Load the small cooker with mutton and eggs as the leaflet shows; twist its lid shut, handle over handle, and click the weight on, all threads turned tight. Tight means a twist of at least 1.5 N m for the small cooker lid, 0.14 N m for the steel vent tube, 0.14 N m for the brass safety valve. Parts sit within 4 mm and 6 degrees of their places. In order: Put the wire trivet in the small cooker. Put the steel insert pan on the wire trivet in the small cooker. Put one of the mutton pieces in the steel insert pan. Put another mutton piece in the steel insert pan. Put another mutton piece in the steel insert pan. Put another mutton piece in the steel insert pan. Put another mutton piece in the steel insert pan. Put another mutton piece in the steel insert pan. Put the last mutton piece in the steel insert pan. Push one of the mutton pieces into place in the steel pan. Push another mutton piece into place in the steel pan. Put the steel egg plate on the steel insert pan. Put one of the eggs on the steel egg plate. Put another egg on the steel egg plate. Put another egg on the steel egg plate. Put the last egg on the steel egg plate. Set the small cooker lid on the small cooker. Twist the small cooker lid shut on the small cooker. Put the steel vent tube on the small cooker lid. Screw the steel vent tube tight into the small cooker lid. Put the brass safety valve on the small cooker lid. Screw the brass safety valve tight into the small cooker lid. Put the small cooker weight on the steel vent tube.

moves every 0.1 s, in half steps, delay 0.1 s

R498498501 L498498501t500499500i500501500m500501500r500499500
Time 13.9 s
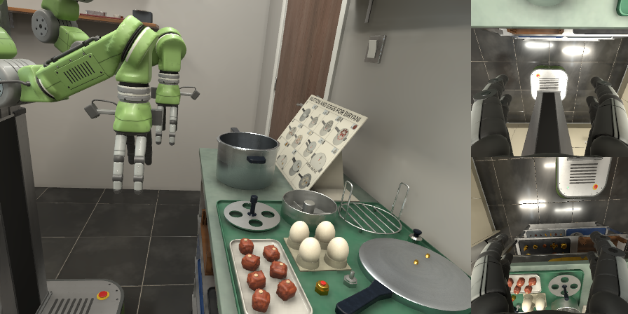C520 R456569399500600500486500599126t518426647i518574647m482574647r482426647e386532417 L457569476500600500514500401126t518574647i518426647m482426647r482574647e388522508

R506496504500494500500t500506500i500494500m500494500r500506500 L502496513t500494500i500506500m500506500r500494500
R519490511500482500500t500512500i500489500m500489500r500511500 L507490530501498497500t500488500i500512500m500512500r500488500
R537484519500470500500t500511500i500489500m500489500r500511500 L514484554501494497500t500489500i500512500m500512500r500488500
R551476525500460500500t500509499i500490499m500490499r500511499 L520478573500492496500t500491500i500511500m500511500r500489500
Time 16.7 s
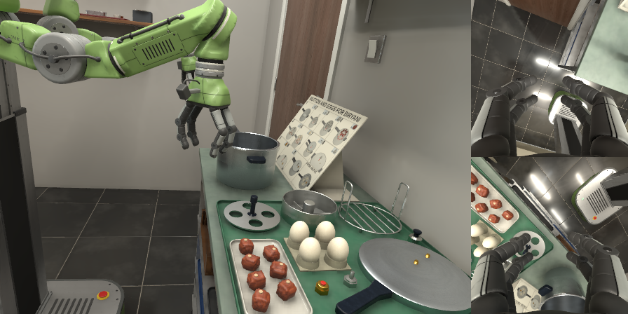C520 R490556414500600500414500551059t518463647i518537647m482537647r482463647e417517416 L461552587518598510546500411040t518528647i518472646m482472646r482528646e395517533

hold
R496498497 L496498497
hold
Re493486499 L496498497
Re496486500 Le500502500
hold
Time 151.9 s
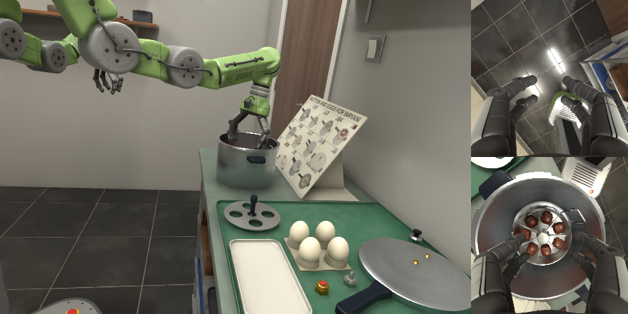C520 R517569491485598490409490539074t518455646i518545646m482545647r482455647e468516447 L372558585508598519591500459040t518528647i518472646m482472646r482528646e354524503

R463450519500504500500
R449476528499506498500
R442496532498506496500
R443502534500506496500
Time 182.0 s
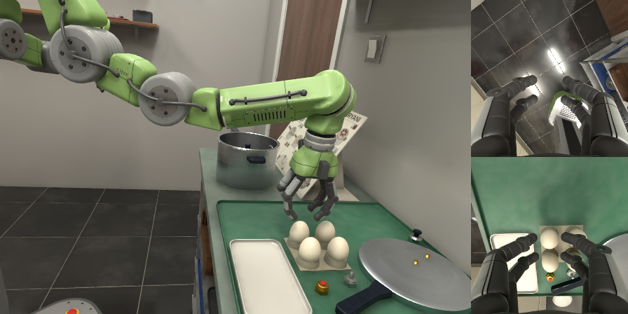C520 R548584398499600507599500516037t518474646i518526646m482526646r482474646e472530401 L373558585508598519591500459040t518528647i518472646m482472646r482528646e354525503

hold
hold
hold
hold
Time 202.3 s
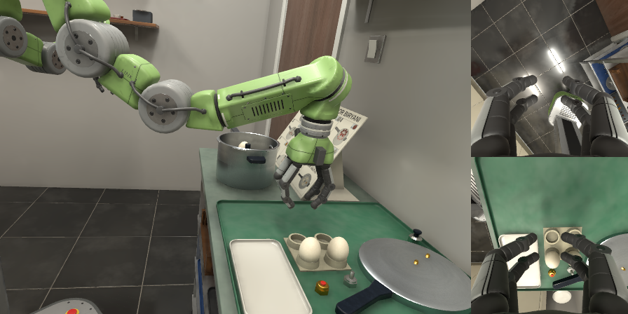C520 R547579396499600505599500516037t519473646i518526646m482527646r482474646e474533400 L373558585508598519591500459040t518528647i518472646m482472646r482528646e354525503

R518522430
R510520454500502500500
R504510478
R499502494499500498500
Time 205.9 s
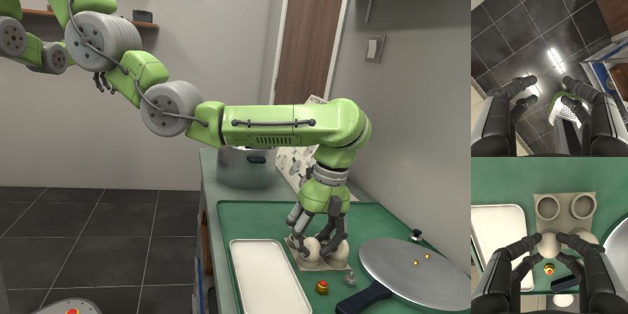C520 R551593383499600506599500515021t519481646i518518646m482518646r482482647e476533395 L373558585508598519591500459040t518528647i518472646m482472646r482528646e354525503

R496462502
R495440512500496500500
R492428529500488500500
R487432558500476500500t500504499i500493498m500494498r500507498
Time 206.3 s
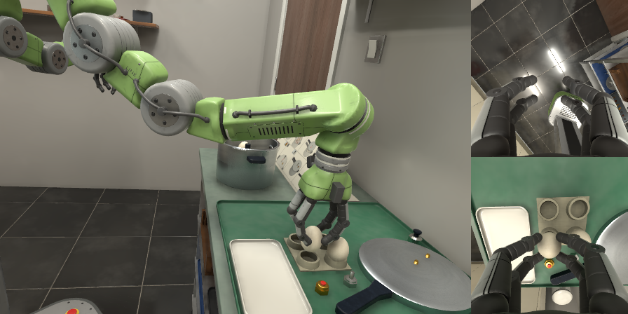C520 R550583385499600506598500519021t519482646i518518646m482518647r482482647e476532396 L373558585508598519591500459040t518528647i518472646m482472646r482528646e354525503

R480444589500462500500t500505498r500508497
R476458611498452501500i500492497m500493497
R475462621498448501500
R475462621500446500500
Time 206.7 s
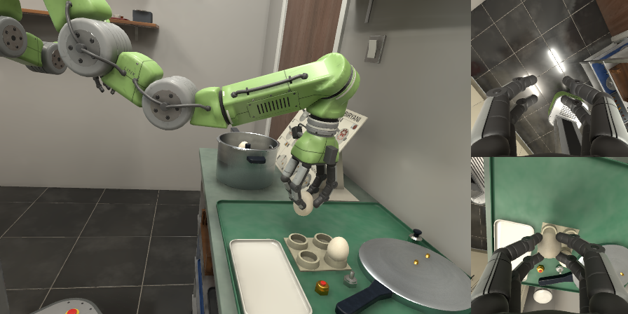C520 R546574406498600505588500547020t519482646i518518646m482517646r482483646e473531405 L373558585508598519591500459040t518528647i518472646m482472646r482528646e354525503

R474462619501448502500i500492498
R474464619501448502500
R475464618501448502500
R475462618500448500500
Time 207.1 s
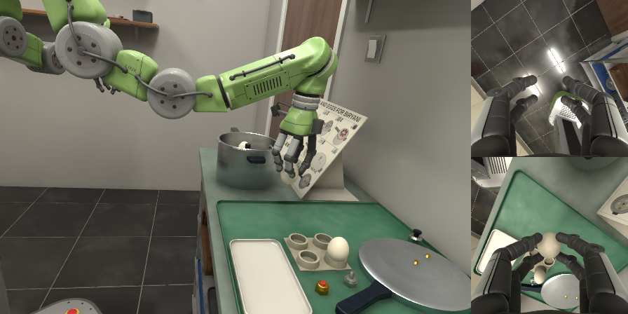C520 R542567430496600503565500576020t519482646i518518646m482517646r482483646e472527415 L373558585508598519591500459040t518528647i518472646m482472646r482528646e354525503

R475462618500448500500
R474466619502448499500
R475470621502448499500
R474476619500450500500
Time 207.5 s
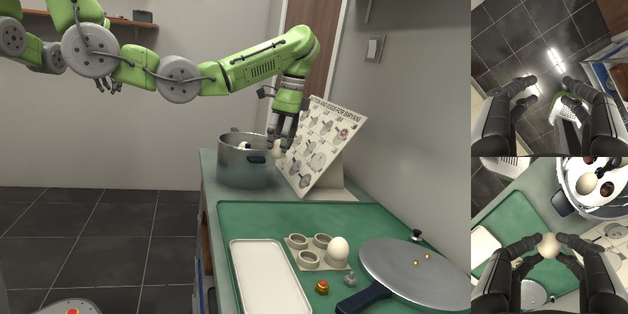C520 R537560455495600501533500594020t519482646i518518646m482517646r482483646e472521427 L373558585508598519591500459040t518528647i518472646m482472646r482528646e354525503

R475480621500450500500t499504499i500494498m500495499r500506498
R475488621503448501500t499503499i500495498m500496499r500505498
R475494621503448501500i500494498m500495499r500506498
R478510606502454499500t500504499i500493498m500494498r500507498
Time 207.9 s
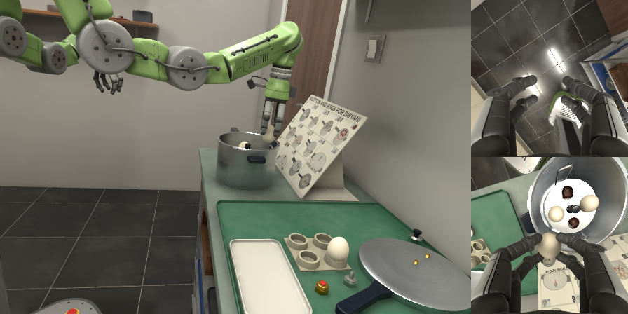C520 R532558480495600499497501600020t518482646i518518646m482518646r482483646e473516440 L373558585508598519591500459040t518528647i518472646m482472646r482528646e354525503

R481530582502466499500t500505499i500492498m500493498
R487546549502478499500
R495548521
R499536503i500492497r500508497
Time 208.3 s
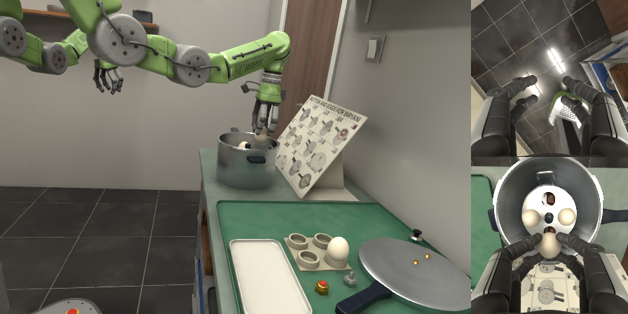C520 R530566493495600498479501598020t518482646i518518647m482518646r482483646e473517447 L372558586508598519591500459040t518528647i518472646m482472646r482528646e354525503

R500518496
hold
hold
hold
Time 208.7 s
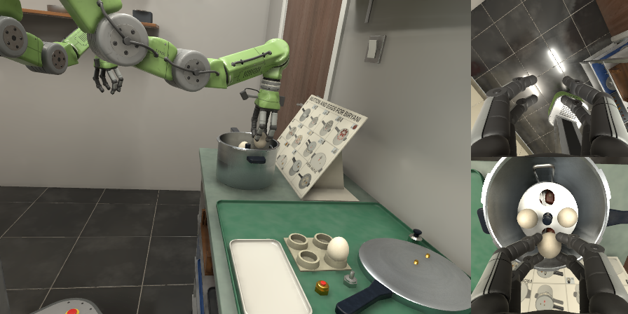C520 R530568492495600499480500598020t518482646i518518646m482518646r482483646e473519446 L373558585508598519591500459040t518528647i518472646m482472646r482528646e354525503

Re495464496
R500498496
Re495464496
Re495462496
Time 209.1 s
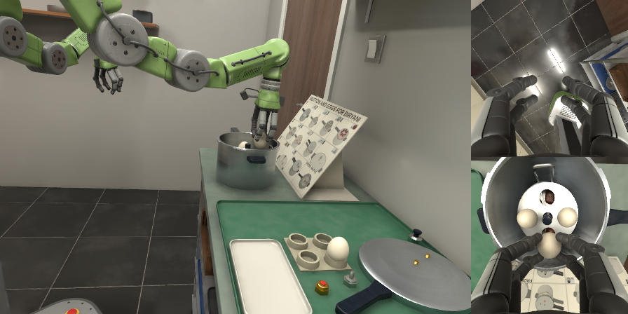C520 R530568492495600499480500598020t518482646i518518646m482518646r482483646e473519446 L372558586508598519591500459040t518528647i518472646m482472646r482528646e354525503

R498498496
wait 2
R500518496503500501500
R500540496504500500500
R499548494
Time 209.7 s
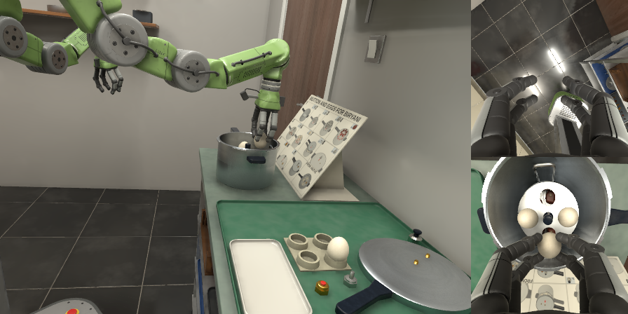C520 R530571492495600500480499598020t518482646i518518646m482518646r482483646e472521445 L372558586508598519591500459040t518528647i518472646m482472646r482528646e354525503

R498538496
R499526498
R499516498
R497508499
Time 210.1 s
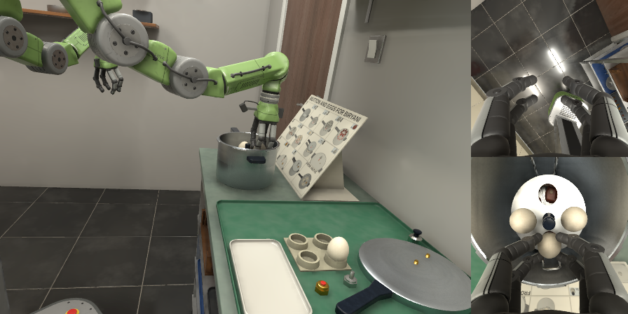C520 R530578492495600501480498598020t518482646i518518646m482518646r482483646e472523445 L373558585508598519591500459040t518528647i518472646m482472646r482528646e354525503

R496508497t500504498i500494498m500495498r500505498
Rt500501499i500498499m500498499r500502499
Rt500499500i500501500m500501500r500499500
Rt500499500i500501500r500499500
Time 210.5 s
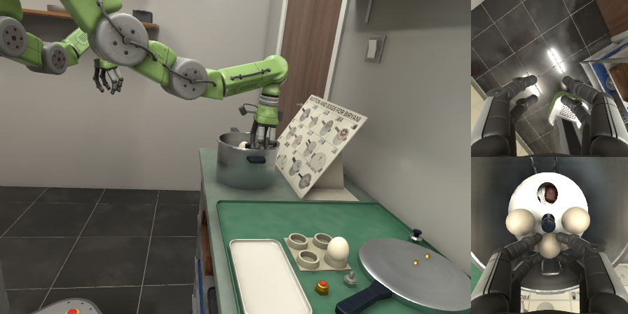C520 R530580492495600501480498598022t518481646i518518647m482518646r482482646e472524445 L372558585508598519591500459040t518528647i518472646m482472646r482528646e354525503

R499498498t500498500i500502500m500502500r500498500
Rt500497500i500502500m500503500r500498500
Rt500495500i500505500m500505500r500495500
hold
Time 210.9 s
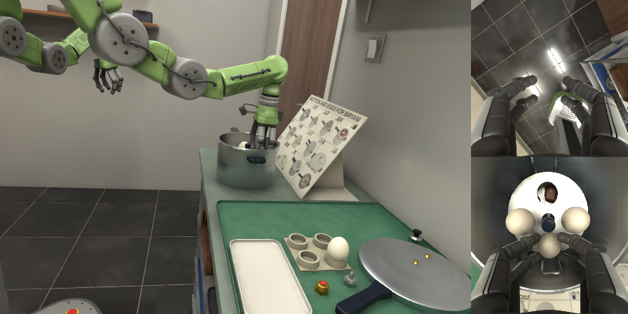C520 R530580492495600501480498598028t518478646i518521647m482521646r482479646e472524445 L372558586508598519591500459040t518528647i518472646m482472646r482528646e354525503

Rt500498500
hold
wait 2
R498488496
R498476496
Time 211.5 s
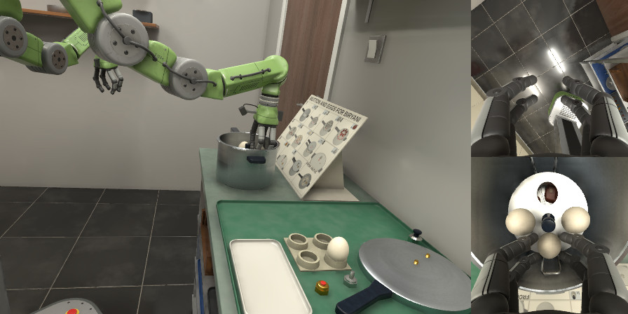C520 R530580492495600501480498598033t518475646i518524647m482524646r482476646e472524445 L372558586508598519591500459040t518528647i518472646m482472646r482528646e354525503

R499458498
R499446494500498500500t500498500i500502500m500503500r500498500
R507436474500490500500
R515440447500480500500m500502500
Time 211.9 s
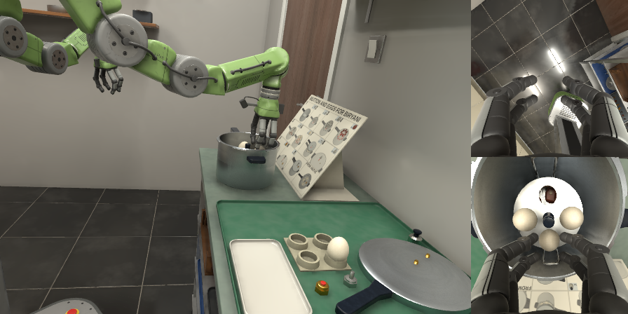C520 R530571491496600501479498598035t518475646i518525647m482525646r482475647e472521444 L373558586508598519591500459040t518528647i518472646m482472646r482528646e354525503

R528462414502468499500
R535486390501458497500
R540502376501452497500
R540506376499450498500
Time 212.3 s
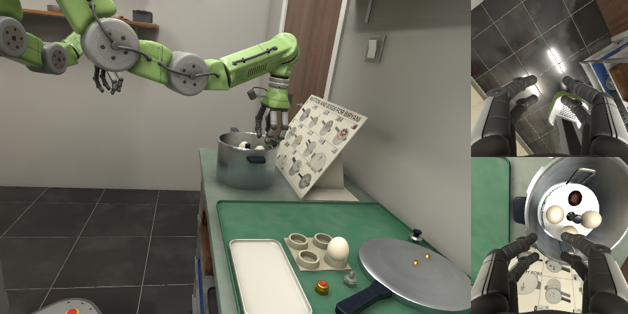C520 R536565473497600501456498590037t518474646i518526647m482526646r482474647e473521434 L372558586508598519591500459040t518528647i518472646m482472646r482528646e354525503

R540512376498448496500
R541516378500448496500
R539522379501450497500
R539524379501450497500
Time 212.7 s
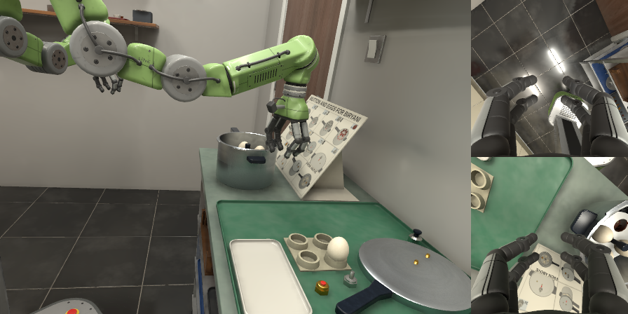C520 R545568448499600501427498568037t518474646i518526647m482526646r482474647e475522423 L373558585508598519591500459040t518528647i518472646m482472646r482528646e354525503

R539528379503450496500
R539530379503452496500
R538530381503452496500
R538528381503450496500
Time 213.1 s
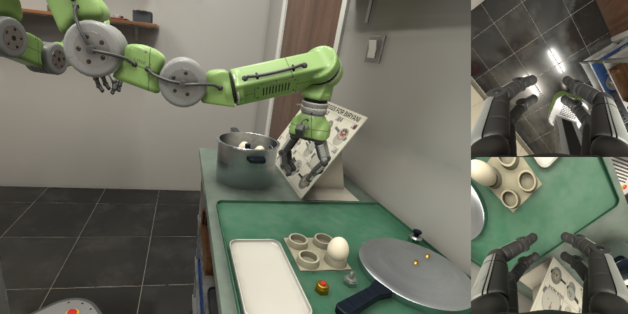C520 R553574424499600503408498540037t518474646i518526647m482526646r482474647e478522412 L373558585508598519591500459040t518528647i518472646m482472646r482528646e354525503

R538528381503450496500
R538528381503452496500
R535526390501456497500
R531522403501460497500
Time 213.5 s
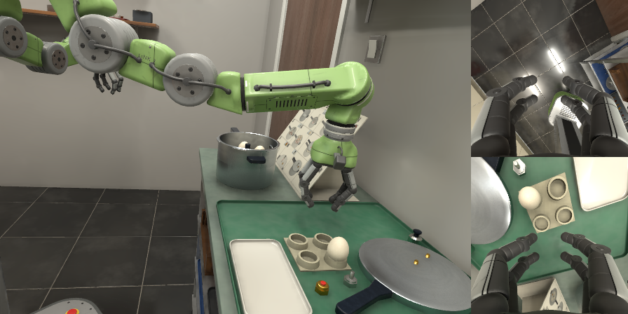C520 R561580400499600505400499506037t518474646i518526647m482526646r482474647e486517401 L373558585508598519591500459040t518528647i518472646m482472646r482528646e354525503

R523516427501468497500
R515510447501478497500
R507502474499488498500
R500498491499496498500
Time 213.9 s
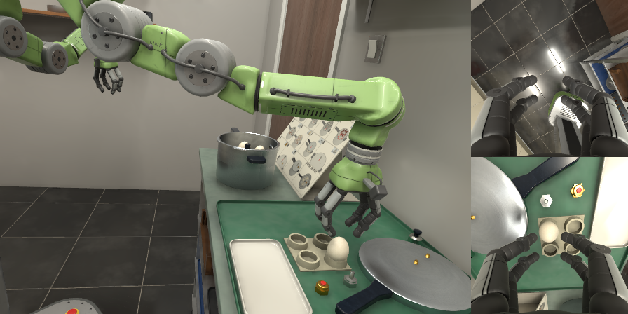C520 R566584385499600506401499486037t518474646i518526647m482526646r482474647e491511394 L373558585508598519591500459040t518528647i518472646m482472646r482528646e354525503

hold
hold
hold
hold
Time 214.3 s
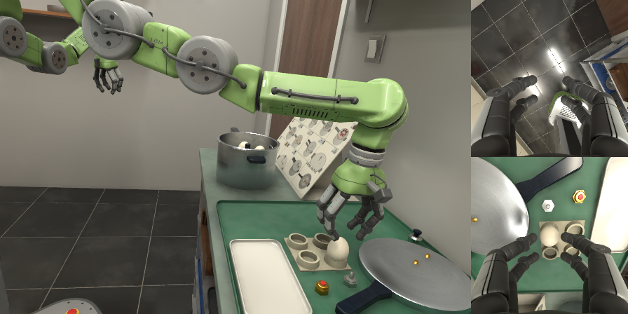C520 R566584385499600506401500485037t518474646i518526647m482526646r482474647e491512394 L373558585508598519591500459040t518528647i518472646m482472646r482528646e354525503

R498498501
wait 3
R495514503
R494532501
R494538501
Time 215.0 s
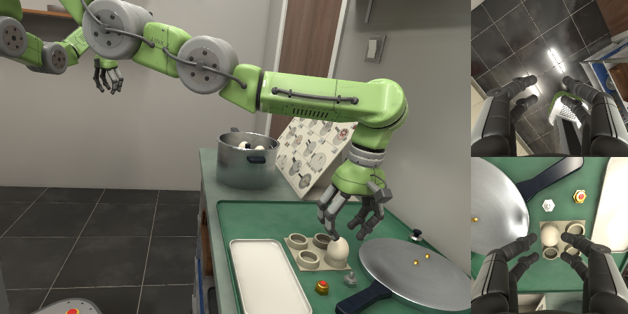C520 R566586386499600506401500485037t518474646i518526647m482526646r482474647e491512395 L373558585508598519591500459040t518528647i518472646m482472646r482528646e354525503

R497530499
R498520501
R497512499
R497506499
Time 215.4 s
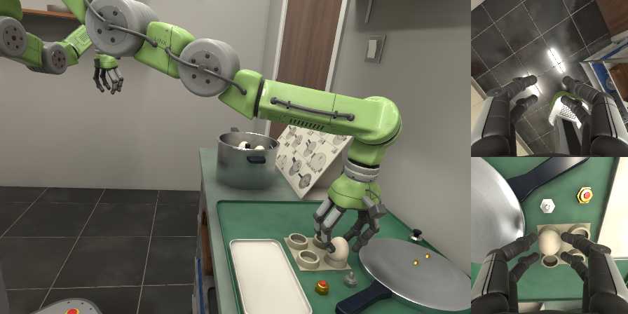C520 R566592386499600506401500485037t518474646i518526647m482526646r482474647e492513394 L373558585508598519591500459040t518528647i518472646m482472646r482528646e354525503

R497504499
hold
hold
hold
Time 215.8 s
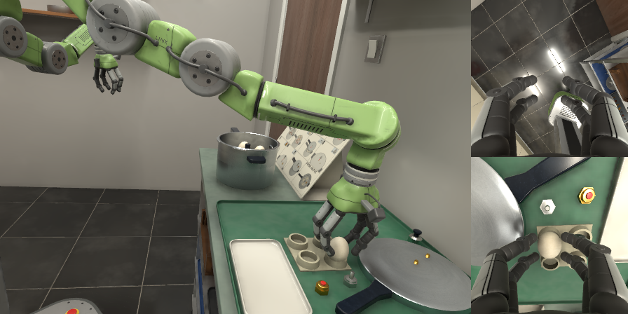C520 R566593386499600506401500485037t518474646i518526647m482526646r482474647e492513394 L373558585508598519591500459040t518528647i518472646m482472646r482528646e354525503

Rt500505500i500494500m500495500r500505500
Rt500511500i500489500m500489500r500511500
R496498500t500502499i500496499m500496499r500504499
Rt500505498i500491497m500491497r500509497
Rt500499500i500499500m500497500r500501500
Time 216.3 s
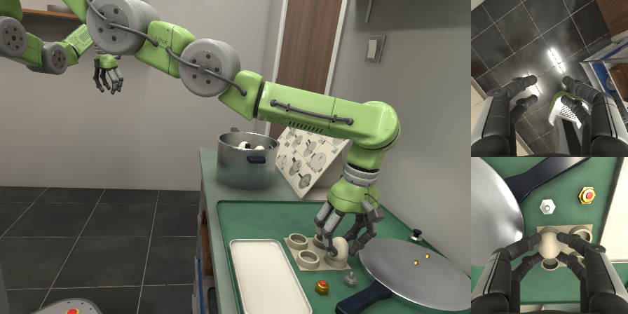C520 R566593386499600506401500485024t518479646i518519646m482519645r482481646e492513394 L373558585508598519591500459040t518528647i518472646m482472646r482528646e354525503

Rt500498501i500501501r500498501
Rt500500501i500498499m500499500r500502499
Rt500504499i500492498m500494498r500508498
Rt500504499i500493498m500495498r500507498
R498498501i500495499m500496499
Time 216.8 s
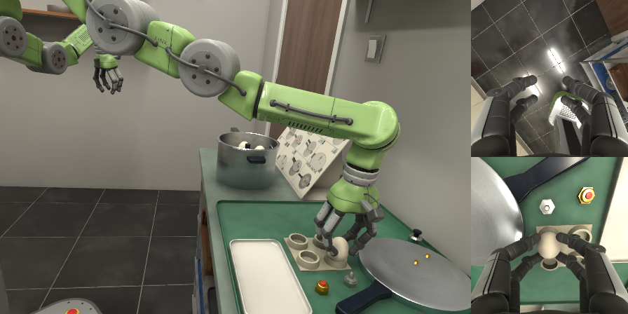C520 R566593386499600506401500485021t518480646i518517646m482517646r482482646e492513394 L373558585508598519591500459040t518528647i518472646m482472646r482528646e354525503

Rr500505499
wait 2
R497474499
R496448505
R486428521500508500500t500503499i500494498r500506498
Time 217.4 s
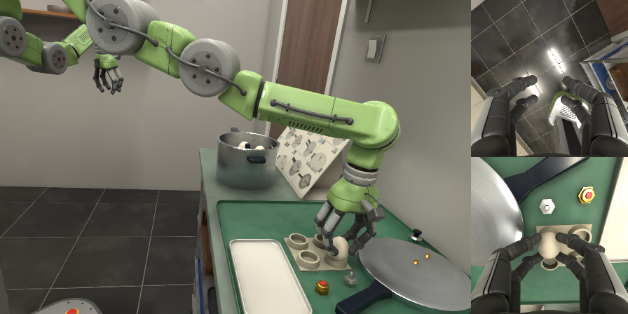C520 R566590386499600506401500485021t519480646i518517646m482517646r482482646e491513395 L373558585508598519591500459040t518528647i518472646m482472646r482528646e354525503

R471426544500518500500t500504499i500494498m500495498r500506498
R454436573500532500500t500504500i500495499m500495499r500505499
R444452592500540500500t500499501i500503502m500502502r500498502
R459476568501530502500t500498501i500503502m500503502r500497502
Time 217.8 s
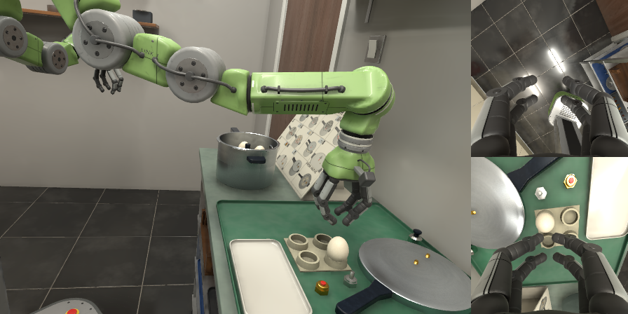C520 R560577396501600506400501501010t518485645i518510644m482511644r482489644e481520402 L373558585508598519591501459040t518528647i518472646m482472646r482528646e354525503

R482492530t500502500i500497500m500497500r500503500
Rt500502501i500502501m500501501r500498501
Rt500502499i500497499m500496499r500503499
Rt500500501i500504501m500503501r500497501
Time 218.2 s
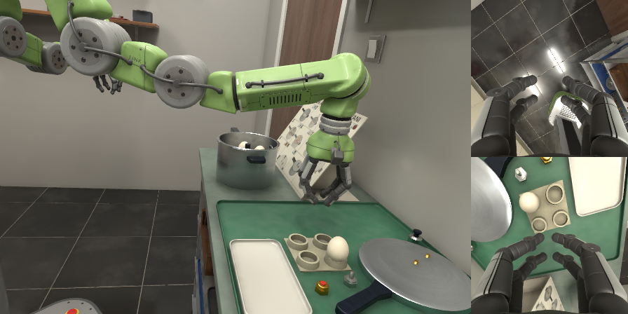C520 R556575403501600506400500510011t519485646i518512646m482513646r482487646e479521403 L373558586508598519591500459040t518528647i518472646m482472646r482528646e354525503

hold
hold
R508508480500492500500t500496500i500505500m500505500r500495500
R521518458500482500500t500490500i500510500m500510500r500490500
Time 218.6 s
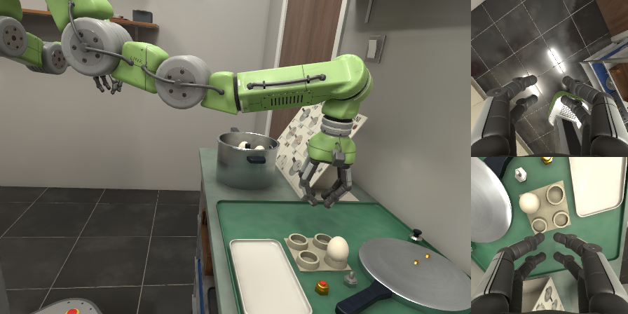C520 R556575402501600506400500509014t519485647i518515646m482515647r482486647e480520403 L373558585508598519591500459040t518528647i518472646m482472646r482528646e354525503

R533528438500474500500t500489500i500511500m500511500r500489500
R537534432500472500500
R531530439499474498500
R523520452501480497500r500498500
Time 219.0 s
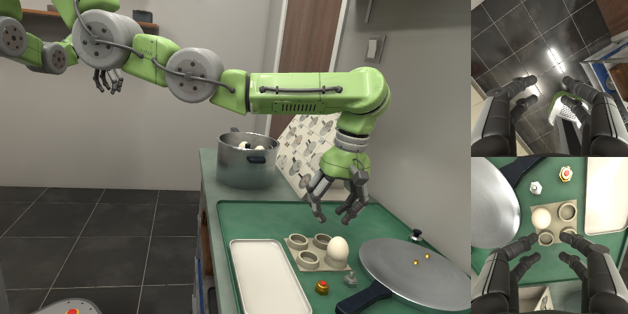C520 R563582390498600506400499492035t519474647i518525646m482525647r482475647e489514396 L373558585508598519591500459040t518528647i518472646m482472646r482528646e354525503

R510508475
R503500492499496498500
hold
hold
